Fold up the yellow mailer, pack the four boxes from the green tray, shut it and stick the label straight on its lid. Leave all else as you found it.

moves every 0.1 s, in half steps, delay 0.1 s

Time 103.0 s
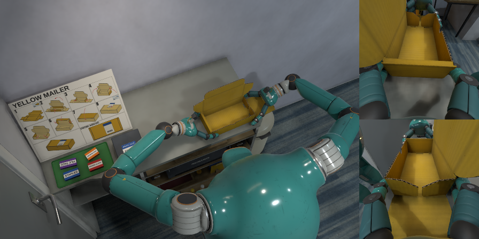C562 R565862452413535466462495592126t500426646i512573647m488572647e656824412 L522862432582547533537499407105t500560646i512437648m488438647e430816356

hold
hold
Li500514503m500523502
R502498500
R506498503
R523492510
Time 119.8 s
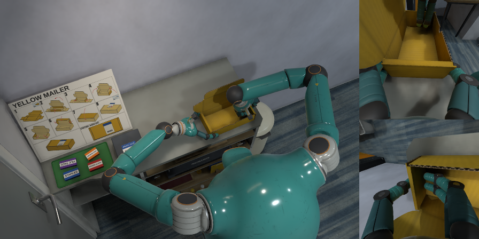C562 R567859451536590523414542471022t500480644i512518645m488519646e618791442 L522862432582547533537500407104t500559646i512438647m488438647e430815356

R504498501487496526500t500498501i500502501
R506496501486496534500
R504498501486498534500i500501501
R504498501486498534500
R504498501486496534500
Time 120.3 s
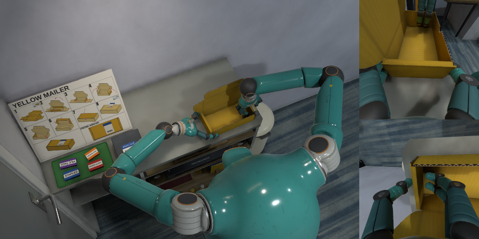C562 R567859451509599513407513465025t500478645i512521647m488520646e635789437 L522862432582547533537500407104t500559646i512438647m488438647e430815356

R504498501486496534500
R504498501486498534500
R504498501486498534500
R504498501486496534500
R504498501485496536500
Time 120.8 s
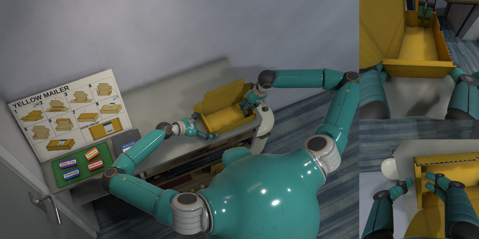C562 R568858451477597500410479462025t500478645i512521647m488520646e650789429 L522862432582547533537500407104t500559646i512438647m488438647e430815356

R504496501485498536500
R504488503488498534500
R504480501488496534500
R506478501486496534500
R508480503486498534500
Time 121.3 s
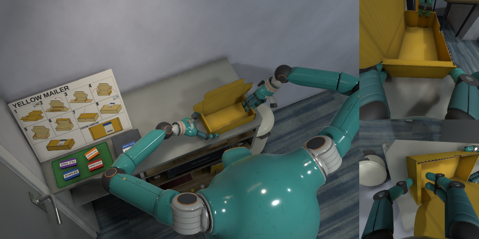C562 R568853451445583486425444465025t500478645i512521647m488520646e661789421 L522862432582547533537500407104t500559646i512438647m488438647e430815356

R509490506486498534500e520510479
R511500506486496534500
R513506506486496534500
R513510506486498532500
R509514506492498525500
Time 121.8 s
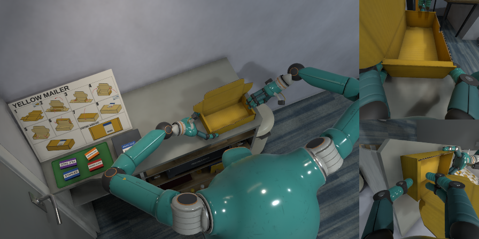C562 R571853453425562477444422471025t500478645i512521647m488520646e665796416 L522862432582547533537500407104t500559646i512438647m488438647e430815356

R506520503495498517500
R502520500
R500518500 Lt500479501i500514503m500518502
R500516500 Lt500493501i500505501m500506501
R500518500 Lt500501500i500499500m500499500
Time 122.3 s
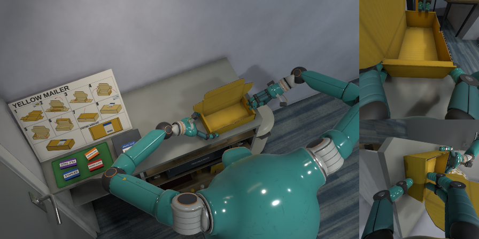C562 R571856453421555475451417472028t500478645i512525647m488522646e664801415 L522862432582547533537500407105t500560646i512437647m488438647e430815356

R500522498i500496499
R500522498i500493498m500497500
R500516500i500492498m500494500
Ri500491498m500493499
Rm500494499 Lt500498501i500502501
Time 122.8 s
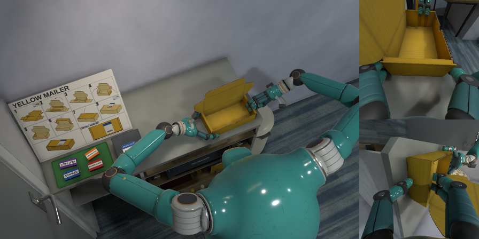C562 R571859453421556474451417472028t500478645i512524647m488523647e664803415 L522862432582547533537500407109t500562646i512435647m488436647e430815356

Ri500492498m500494499 Lt500497501i500503501m500502501
hold
R504504501 Lt500497500
R504502501500500498500t500495500i500497499m500500499 Lm500503500
R502500500504502489500i500498499 Lt500488501i500509501m500510501
R502496500508502479500i500499499m500501499e500462510 Lt500477501i500518502m500518502
R500490500507500481500t500499500m500501499 Lt500471500i500522502m500522502
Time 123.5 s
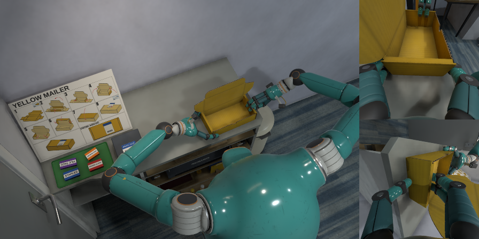C562 R571859453424560476446421471031t500474645i512522646m488522647e664799416 L522862432582548533537500407106t500561646i512438647m488438647e430815356

R500486502504500489500i500500499 Li500520502
R501482504m500502500 Lt500471500i500521502m500523502
R505480505500500500500i500501500
R511486506497498508500 Li500522502
R517492507496498513500i500501500m500501500
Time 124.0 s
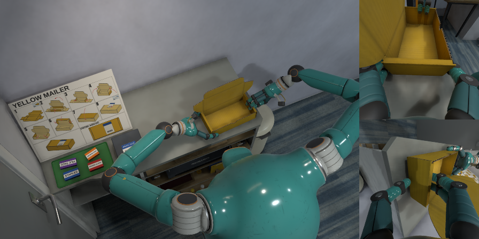C562 R571855453428566478441425469034t500474645i512524646m488525646e664796417 L522862433582547533537500407104t500559646i512438647m488438647e430815356

R519500509496500513500i500499499
R519506509496500509500i500497499m500498500
R515510509i500495498m500496499
R511510506i500493498m500494499
R504512501m500497499
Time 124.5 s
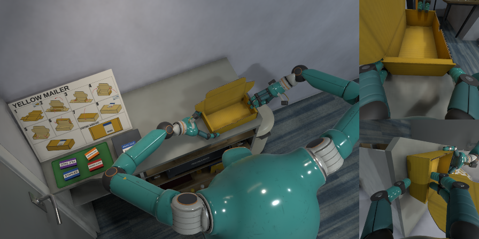C562 R574857455423559476447420471036t500474645i512528647m488526647e665799415 L522862433582547533537500407104t500559646i512438647m488438647e430815356

R500516498i500494499
R500520498i500493499
R500522498i500491499
R500522498i500489499m500495500
Ri500487498
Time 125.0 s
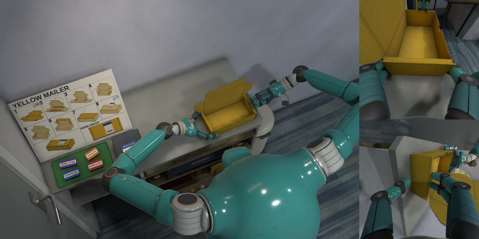C562 R575858455422558475449419471040t500474645i512532647m488530647e664801415 L522862432582548533537500407104t500559646i512438647m488438647e430815356

Ri500484498m500492499
Ri500483498m500490499
Ri500481497m500489498
Ri500480497m500488498
R499516496t500501500i500491499m500494499
R498506498501500496500t500505499i500493499m500494499 Lt500474500i500520502m500522502
R498494498t500506499i500494499
R498482498m500495499e504478503 Lt500475501m500520502
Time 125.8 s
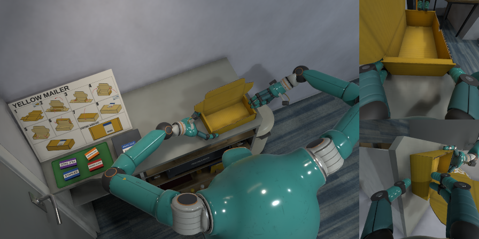C562 R575857455422558475449419472035t500477645i512530647m488528647e665801415 L522862432582548533537500407104t500559646i512438647m488438647e430815356

R500474500t500496501i500495500m500498500 Li500519503
R507470505495508495500t500494501 Lt500476501
R514472511487516494500i500499500
R520476516481522491500
R523478518477524490500
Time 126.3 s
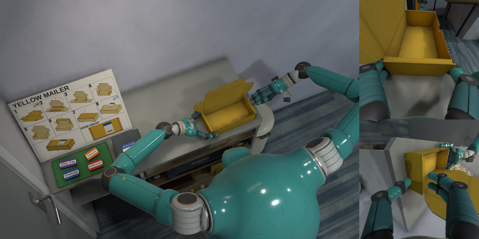C562 R577851457423559478444420481035t500473646i512525647m488526647e667794415 L522862432582548533537500407104t500559646i512438647m488438647e430815356

R525478519475526490500i500501500
R525480519475528490500
R525480521476528488500
R525480521476526488500
R525478521478526488500
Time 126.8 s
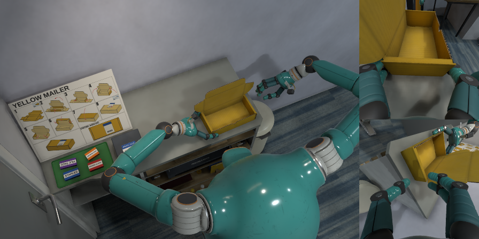C562 R584844463424563484434426517036t500473646i512526647m488526647e668787413 L522862432582548533537500407104t500559646i512438647m488438647e430815356

R523480518477526490500
R521480520475528490500
R517482521476528488500i500499500
R508484522478526488500
R500486520478526488500
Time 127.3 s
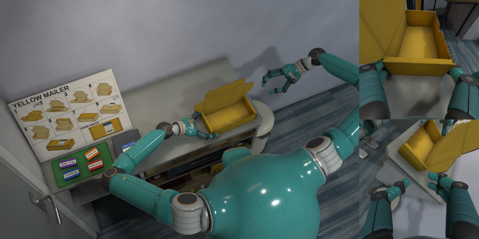C562 R589839468427568488436439546036t500473646i512526647m488526647e668782413 L522862432582548533537500407104t500559646i512438647m488438647e430815356

R493488519476526488500
R486490520476528488500 Li500518502m500519502
R478494520478528486500e480492521
R474496520478526486500
R472494521478526488500
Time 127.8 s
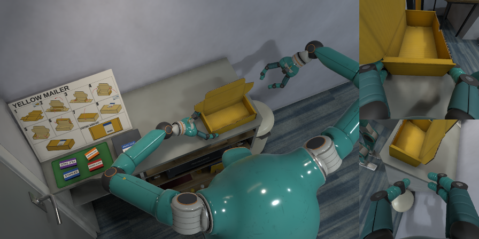C562 R585836473433573491445458572036t500473646i512525647m488526647e664780418 L522862432582548533537500407104t500559646i512438647m488438647e430815356

R472498521476528488500
R472494521478528486500
R472496519478526486500
R470496519478526488500
R470496519478528488500
